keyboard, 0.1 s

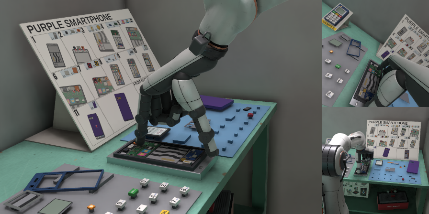R 9 294 699, 5 100 -3, -84 5 54, 99, tips 21 -16 175, 21 148 176, 9 61 106, -14 57 93, -30 55 85. Base. Camera 1098, -2 30 95, 100 5 0

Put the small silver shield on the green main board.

> d1 w1 q1
